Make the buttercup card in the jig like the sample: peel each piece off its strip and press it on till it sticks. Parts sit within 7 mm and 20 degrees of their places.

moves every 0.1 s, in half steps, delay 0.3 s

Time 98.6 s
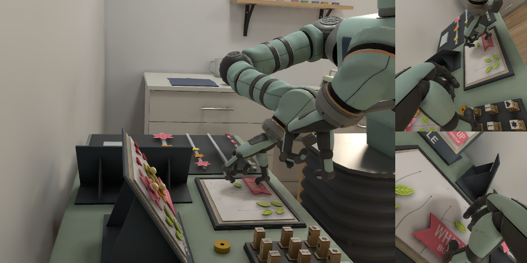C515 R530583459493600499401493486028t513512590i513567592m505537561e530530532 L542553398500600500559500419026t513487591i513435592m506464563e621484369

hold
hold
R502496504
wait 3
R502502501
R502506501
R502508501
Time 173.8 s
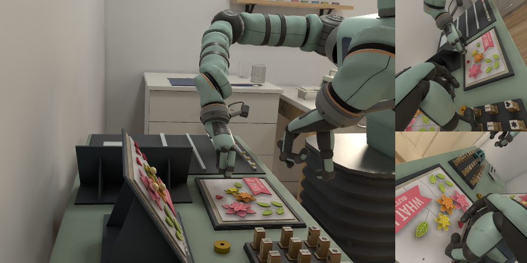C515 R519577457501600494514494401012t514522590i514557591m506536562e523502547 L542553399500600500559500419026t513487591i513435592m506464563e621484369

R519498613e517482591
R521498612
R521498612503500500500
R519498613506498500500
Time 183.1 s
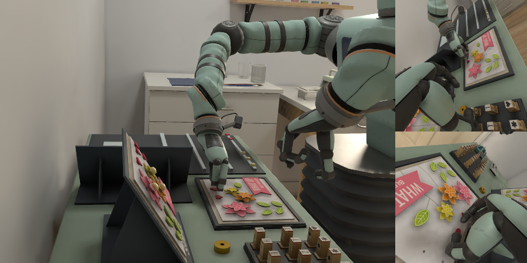C515 R515584453501600494514494401012t515522590i514557592m505536563e524511543 L542553398500600500559500419026t513487591i513435592m506464563e621484369

hold
hold
Rt500500501
R499496502503500500500
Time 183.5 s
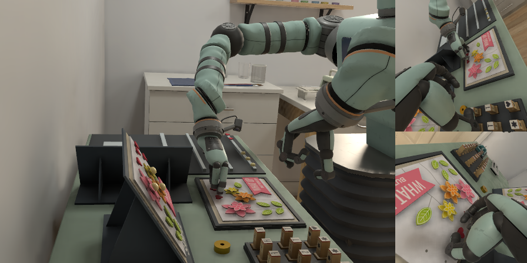C515 R515585452501600494514494401011t515522590i514557591m505536563e524512543 L542553398500600500559500419026t513487591i513435592m506464563e621484369

R496496502510500501500
R496496502512500502500
R499498502
R502498501502500501500
R502498504
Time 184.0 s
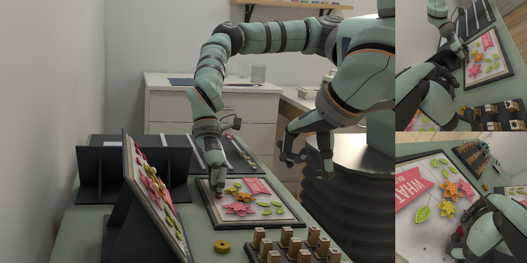C515 R514585453500600499514499401012t515522591i514557591m505536563e524511540 L542553398500600500559500419026t513487591i513435592m506464563e621484369

hold
R503498503
Ri500499500
Rt500505499i501495500
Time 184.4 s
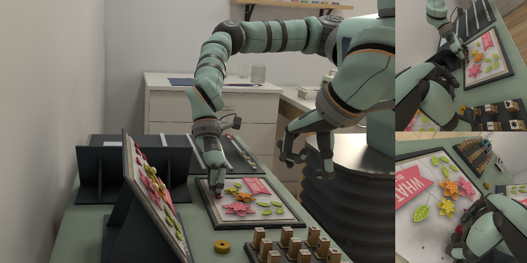C515 R514585453500600500514500401012t515522591i514557591m505536563e524511540 L542553398500600500559500419026t513487591i513435592m506464563e621484369

hold
Rt500504500
Rt500502500i500497500
hold
Rt500502500
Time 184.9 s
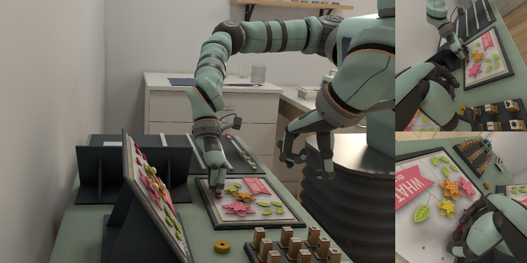C515 R514585453500600500514500401005t515526590i515552591m505536563e524511540 L542553398500600500559500419026t513487591i513435592m506464563e621484369

Rt500498500
Rt500500499i500497499m500500498
Rt500501499m500500497
Rt501503499i501496499
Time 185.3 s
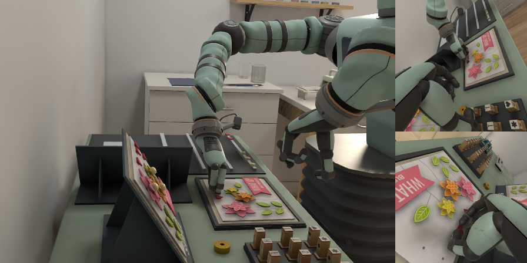C515 R514585453500600500514500401003t515528591i515551591m505536563e524511540 L542553398500600500559500419026t513487591i513435592m506464563e621484369

Rt500503499m500500497
Rm500500497
R502496501
R502492501t500503499i500497499m500500497
R503488503
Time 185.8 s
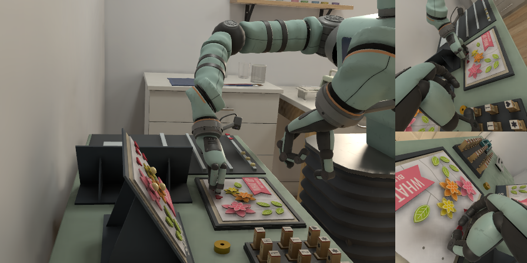C515 R514585453500600500514500401003t515527590i516549591m506536559e524511540 L542553398500600500559500419026t513487591i513435592m506464563e621484369

R502482504m500501498
R500484503
hold
Rm500500501
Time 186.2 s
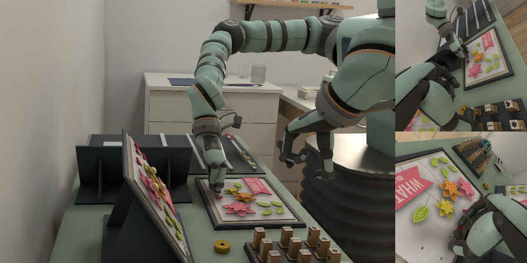C515 R514584453500600500514500401002t514527590i515549591m506536555e524509540 L542553398500600500559500419026t513487591i513435592m506464563e621484369

Rt501502499
Ri500498499m500500502
R504496501e500512500
Rt500502500e499536510
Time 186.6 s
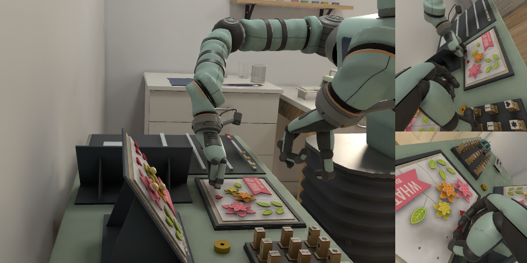C515 R514583453500600500514500401003t514527590i515549591m506537555e524509540 L542553398500600500559500419026t513487591i513435592m506464563e621484369

Rm500500501e501558517
R500498503500500500500e507568516
Rm500500501e511570512
R502498504500506500500t500501499i500499500m500500502e509558511
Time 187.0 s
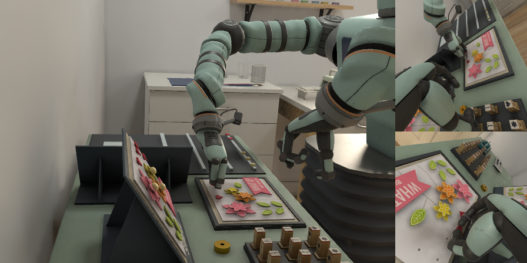C515 R514582452500600500514500401003t515527590i515549591m506537557e524512542 L542553398500600500559500419026t513487591i513435592m506464563e621484369

R502498507500520500500e502524513
R502498507500532500500
R502498507499536502500m500500502
R504498508500536500500
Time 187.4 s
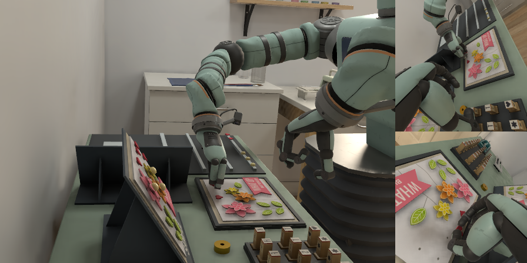C515 R514583453500600501510500400003t515527591i515549592m506537558e526526546 L542553398500600500559500419026t513487591i513435592m506464563e621484369

R504498508500536500500i500499500
R502498507500536500500
R502498507500538500500
R502500510500538500500
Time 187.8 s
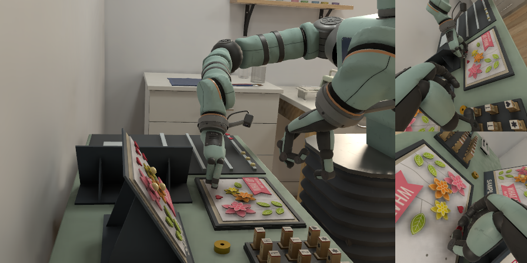C515 R514583454500600501483501401003t515527590i515549592m506537560e525522549 L542553398500600500559500419026t513487591i513435592m506464563e621484369

R502500510500536500500
R502500507500530500500m500500501
R502504504500516500500
R502508501
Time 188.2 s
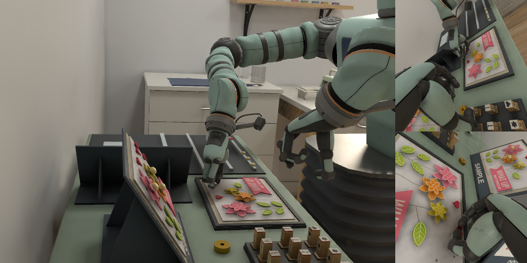C515 R514583455500600501460501409003t515527590i515549592m506537560e525523549 L542553398500600500559500419026t513487591i513435592m506464563e621484369

R502506501
R503504503t500501500
hold
Ri500499499
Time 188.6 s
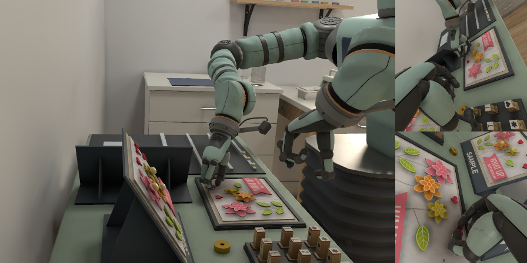C515 R514585456500600501447501415003t515527590i515549592m506537561e525524548 L542553398500600500559500419026t513487591i513435592m506464563e621484369

hold
Rt500501500i500498499m500500499
Ri500499500
Rt500500501m500499500
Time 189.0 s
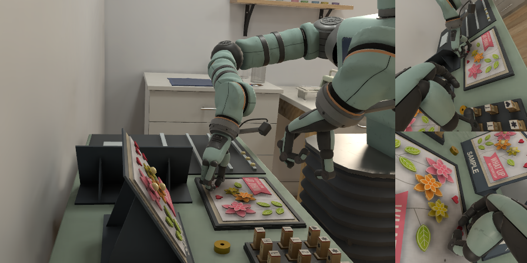C515 R514585456500600501447501415003t515528590i515549592m506537561e525524548 L542553398500600500559500419026t513487591i513435592m506464563e621484369

Rt500499500i500501500m500500501
Rt500498500i500502500
Rt500497500i500503500
Rt500496501i500504501
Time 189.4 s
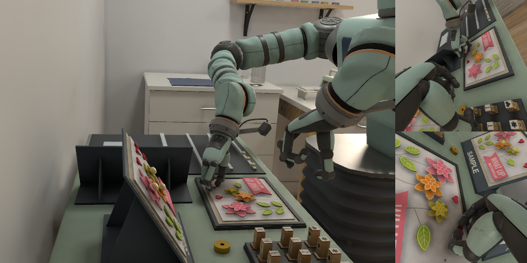C515 R514585456500600501447501415003t515528590i515549591m506537561e525525548 L542553398500600500559500419026t513487591i513435592m506464563e621484369

Rt499492502i498510501
Rt499495501i498511501
Ri498510501m500500501
Rt500498500i499507501
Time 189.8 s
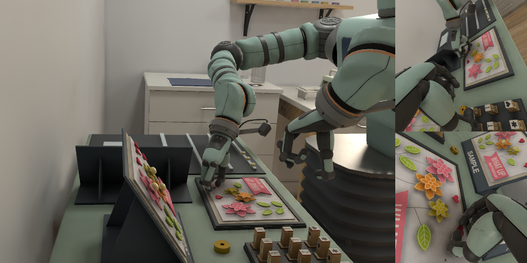C515 R514585456500600501447501415006t514525590i516550591m506537562e525525548 L542553398500600500559500419026t513487591i513435592m506464563e621484369

R502500501
Rt501500500i499502501
Rt500503499i500497500m500500499
Rt500505499i500496500m500500497
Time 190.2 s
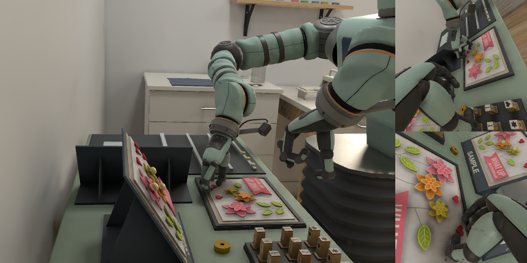C515 R514585456500600501447500415016t514520590i514560591m506537562e525525548 L542553398500600500559500419026t513487591i513435592m506464563e621484369

R502498501
R503494503m500500497
R503490503t500497501i500501501m500500502
R503486503
R503486503
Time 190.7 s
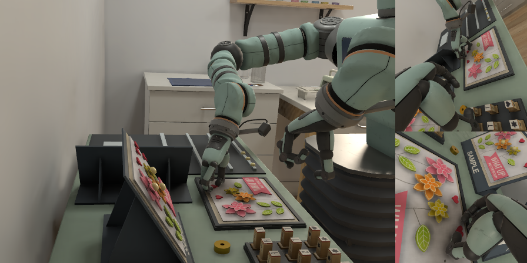C515 R514585456500600501447501415010t514524589i514557590m506537560e525525548 L542553398500600500559500419026t513487591i513435592m506464563e621484369

R502490501
R502494501500502500500
hold
hold
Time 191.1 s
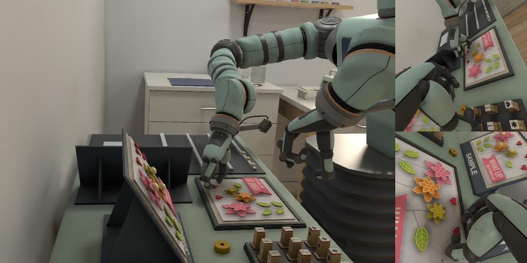C515 R514583456500600501447501415014t514521590i514558591m506537562e525523549 L542553398500600500559500419026t513487591i513435592m506464563e621484369

R502496501497486500500
R501496498496474502500
R503496497496470502500
R504498495497470500500
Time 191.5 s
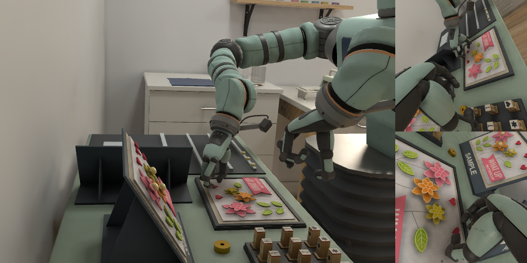C515 R514583456500600500450500413014t514521590i514558591m506537562e525523549 L542553398500600500559500419026t513487591i513435592m506464563e621484369

R503498497497470500500
R503496497497470500500
R503496497496470502500
R504496495496468502500
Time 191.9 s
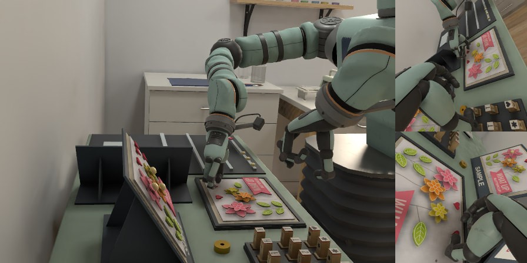C515 R514583455500600498468498405014t514521590i514558591m506537562e525523550 L542553398500600500559500419026t513487591i513435592m506464563e621484369

R503496497497468500500
R503496497497470500500
R503496497496470502500
R504498498497472500500
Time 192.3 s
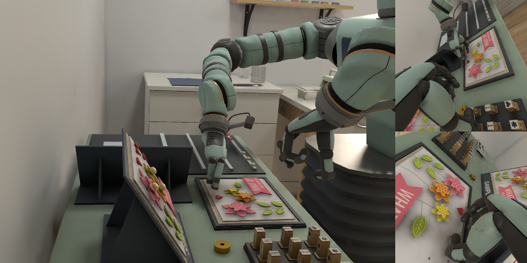C515 R515583453500600496492496400014t514521590i514558591m506537562e525523549 L542553398500600500559500419026t513487591i513435592m506464563e621484369

R503502500497482500500
R502506501
R503508503
R503506503
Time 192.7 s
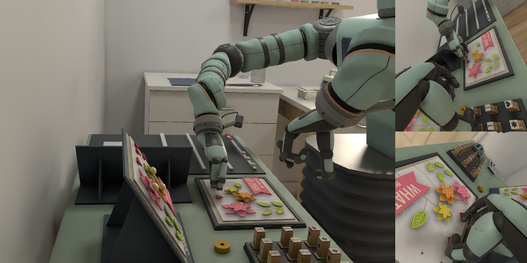C515 R515583452501600494513493401014t514521590i514558591m506537562e526526548 L542553398500600500559500419026t513487591i513435592m506464563e621484369

hold
R502504501
hold
Rt501499502
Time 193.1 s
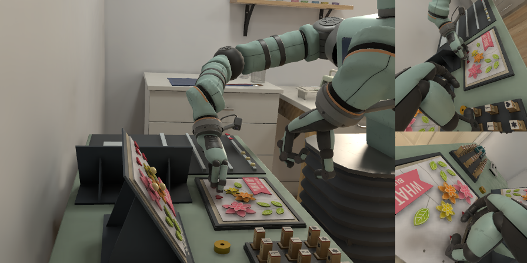C515 R515584452501600493514493401014t513521589i514558591m506537562e526528548 L542553399500600500559500419026t513487591i513435592m506464563e621484369

R502500501
R503488503500500500500t500502500i500498499
R504474508t500503500i500496499m500500497
R507462529500500500500t500504499e491470529
R512462557502500501500
R515476584t500498501i499502501m499500503
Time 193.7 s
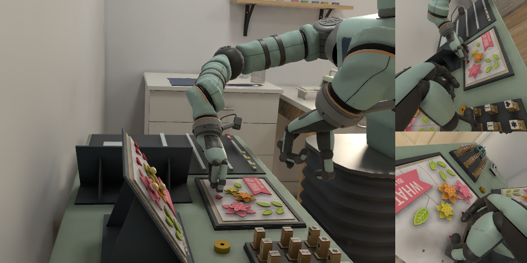C515 R515583452501600493514493401013t514522590i514557591m506537562e526527548 L542554398500600500559500419026t513487591i513435592m506464563e621484369

R517490604503500500500
R518496609i500502501
R518498609t500499500m500500501
R519498611504500498500
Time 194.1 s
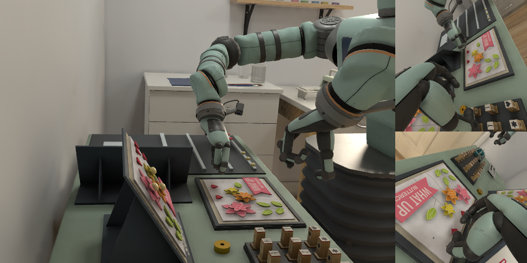C515 R516577463500600494514494401009t514524590i515555591m505537560e524522559 L542553398500600500559500419026t513487591i513435592m506464563e621484369

R520498609
R520498609
R519498611503498500500
R519500611e552474584
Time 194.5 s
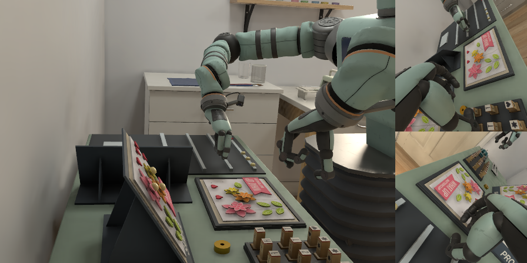C515 R520577490500600496513496401012t514522590i515557592m505537563e530519587 L542553398500600500559500419026t513487591i513435592m506464563e621484369

R519500611504500498500e558472578
R518498609
R518498609503500500500
R518498609503500500500
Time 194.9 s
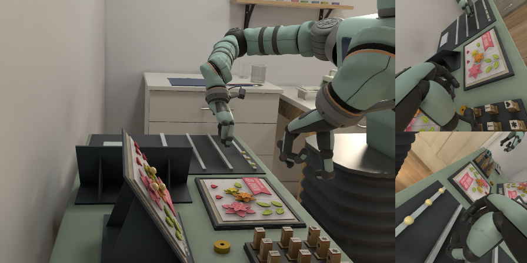C515 R523577510500600496514497401012t514522590i515557592m505537563e538515602 L542553399500600500559500419026t513487591i513435592m506464563e621484369

R517500606504500498500
R516506587
R512510563503498500500
R506506534
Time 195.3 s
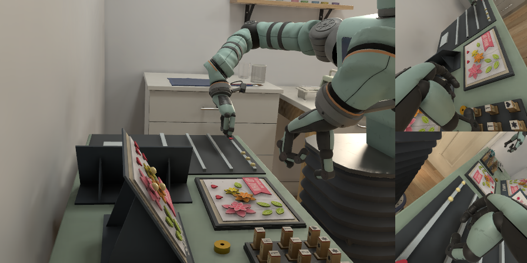C515 R527577537500600498513498401012t514522590i515557592m505537563e558507620 L542553399500600500559500419026t513487591i513435592m506464563e621484369

R502500513
hold
hold
R510512501
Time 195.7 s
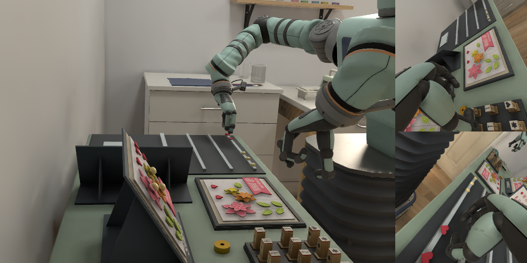C515 R529579548500600500514500401012t514522590i515557592m505537563e563505623 L542553399500600500559500419026t513487591i513435592m506464563e621484369

R517526501
R513526500
R506518500
R503508500
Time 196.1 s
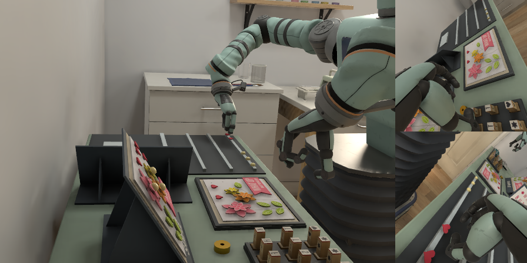C515 R529580548500600500514500401012t514522590i515557592m505537563e563505623 L542553399500600500559500419026t513487591i513435592m506464563e621484369

hold
R502498501
hold
Rt501503500i500497500
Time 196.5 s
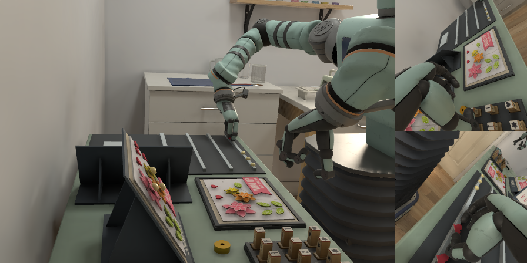C515 R531585548500600500514500401012t514522590i515557591m505537563e563508623 L542553399500600500559500419026t513487591i513435592m506464563e621484369

Rt501505500i500495500
hold
Rt500503500i500496500
Rt500498500i500499500
Rt500500499i501498499m500500498
Rt500501499m500500497
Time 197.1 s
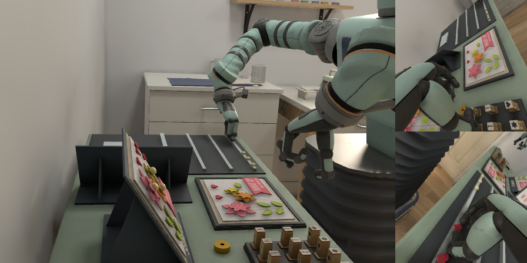C515 R531585548500600500514500401007t515526591i515553591m505537563e563508623 L542553399500600500559500419026t513487591i513435592m506464563e621484369

Rt500503499i500497499
Rt500503499i500497499m500500497
Rt500503499
Rm500500497
R502492501t500503499i500497499
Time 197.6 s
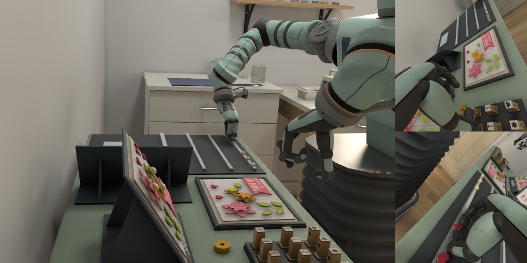C515 R531585548500600500514500401005t515526590i515551591m505537560e563508623 L542553399500600500559500419026t513487591i513435592m506464563e621484369

R502486501m500500497
R503474500t500503499
R503468500
R503478500
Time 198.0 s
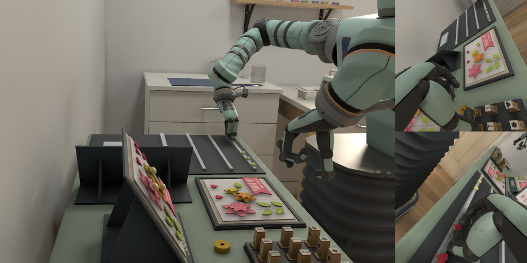C515 R531584548500600500514500401005t515526590i515550591m505537557e563507623 L542553399500600500559500419026t513487591i513435592m506464563e621484369

R500490500
hold
R502498501
R501498498
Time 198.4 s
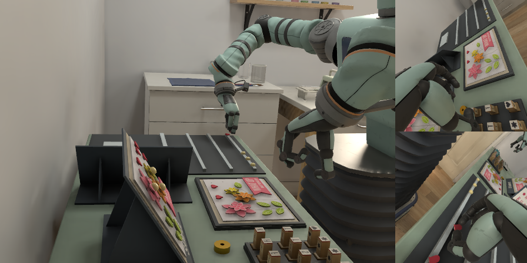C515 R531579548500600500514500401004t515526590i515550591m505537555e564505624 L542553399500600500559500419026t513487591i513435592m506464563e621484369

R498490480
R492484457e466506482
R485488427
R479494404
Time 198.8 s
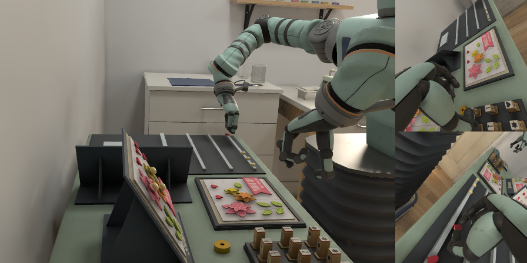C515 R531579547500600500514500401004t515526590i515550591m505537555e563505623 L542553399500600500559500419026t513487591i513435592m506464563e621484369

R475496393
R475496393
R477496391
R478496393
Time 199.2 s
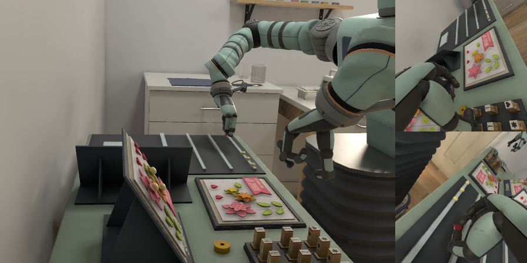C515 R526577527501600501514500401004t515526590i515550591m505537555e548511613 L542553399500600500559500419026t513487591i513435592m506464563e621484369

R478496393499502502500
R475496393
R475498393e452510399
R475498393
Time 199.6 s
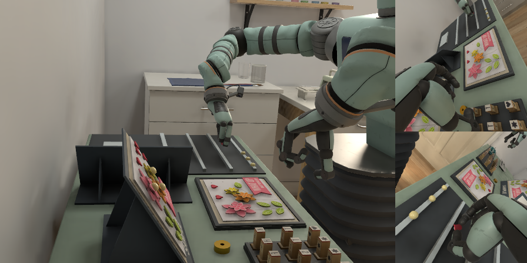C515 R522577506501600501514501401004t515526590i515550591m505537555e537516599 L542553399500600500559500419026t513487591i513435592m506464563e621484369

R475496393
R477498397
R481508411
R486518433
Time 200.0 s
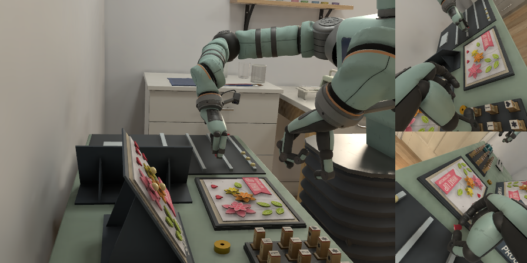C515 R516577482501600501514501401004t515526590i515550591m505537555e526518577 L542553398500600500559500419026t513487591i513435592m506464563e621484369

R493526462
R498528487
R500522500499500502500
R502514501
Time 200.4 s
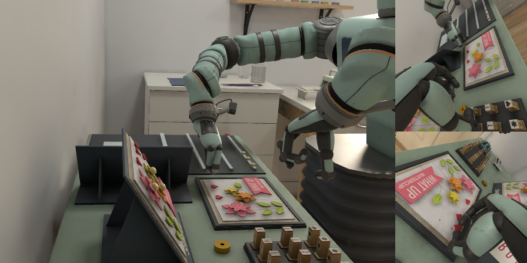C515 R512582464501600501514501401004t515526590i515550591m505537555e524523556 L542553398500600500559500419026t513487591i513435592m506464563e621484369

R502506501
hold
hold
Rt500503499
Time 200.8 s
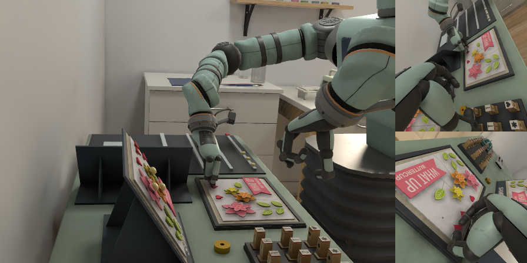C515 R512585464500600500514500401005t515526590i515550591m505537555e525526555 L542553399500600500559500419026t513487591i513435592m506464563e622484369

Rt500501500i500499500
Rt500499500i500501500
Ri500502500
Rt500498500i500503500
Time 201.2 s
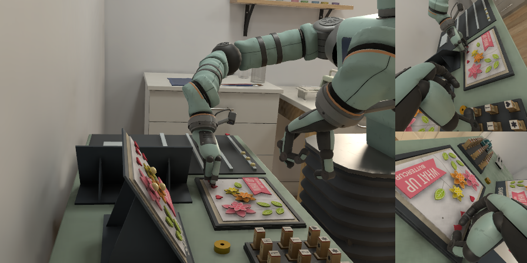C515 R512585463500600500514500401005t514526590i515550590m505537555e525526555 L542553398500600500559500419026t513487591i513435592m506464563e621484369

Rt500497500i500504501
Rt500497500i499505501
Ri499505501
Ri499505501
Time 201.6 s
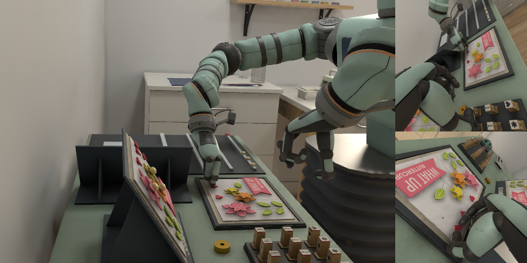C515 R512585464500600500514500401006t514525590i516550589m505537555e525526555 L542553398500600500559500419026t513487591i513435592m506464563e621484369

Ri499504502
Ri499504502
R502490501
R503484500500500500500i499504502
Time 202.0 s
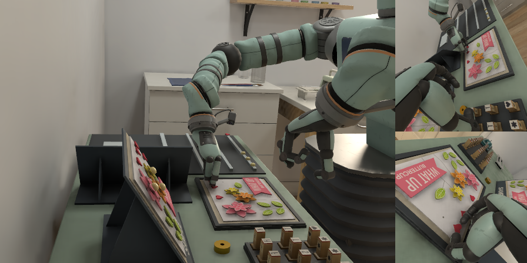C515 R512585464500600500514500401010t514522590i515553589m505537555e525526555 L542553398500600500559500419026t513487591i513435592m506464563e621484369

R506484490493500499500m500500501
R510488482486500498500i500499500m500500504
R509494486i500499500m500500505
Rm500500505
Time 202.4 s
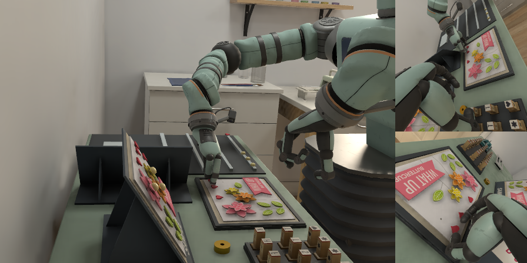C515 R512583462500600498514498401012t514522590i514557591m505537555e525525555 L542553398500600500559500419026t513487591i513435592m506464563e621484369

Rm500500504
hold
hold
R503502503
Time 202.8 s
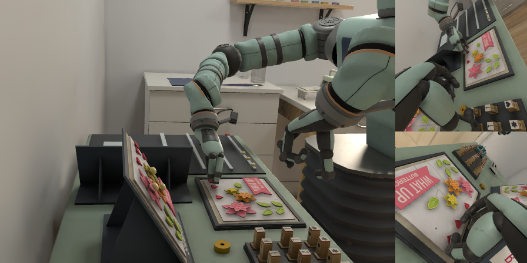C515 R513583460501600494514494401012t514522590i514556591m505536561e525527555 L542553398500600500559500419026t513487591i513435592m506464563e622484369

R503506503
R502506501
R502504501
R502504501t500501501
hold
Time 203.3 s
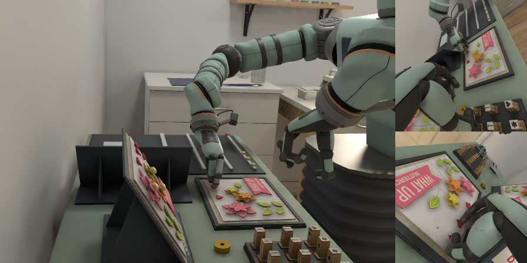C515 R513584460501600494514494401012t514522590i514556591m505536562e525528555 L542553398500600500559500419026t513487591i513435592m506464563e621484369

hold
R502488501t500500501i500501500
R502472507t500499502
R505462531t500499501
